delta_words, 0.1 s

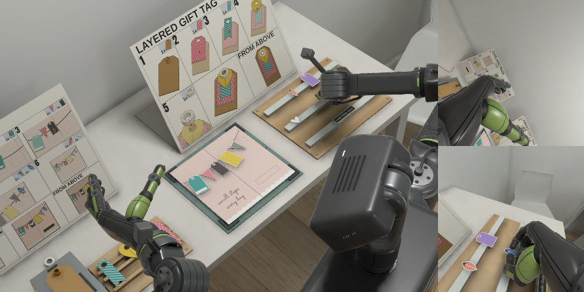R 206 1358 1342, -33 89 33, 71 1 70, 2, tips 18 34 106, 18 58 108, 7 43 69, -10 41 62, -22 40 56. L -200 933 741, 4 -5 100, 96 -27 -5, 96, tips 15 12 123, 21 -106 124, 4 -106 125, -13 -107 122, -28 -104 102. Base. Camera 1389, -4 76 65, 100 5 0

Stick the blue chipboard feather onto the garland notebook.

R left 37 up 6 near 21 ccw 5 close 2t500501499i501498499m499500500r500500500l501500500 L right 0 tipaway 0 B500500500
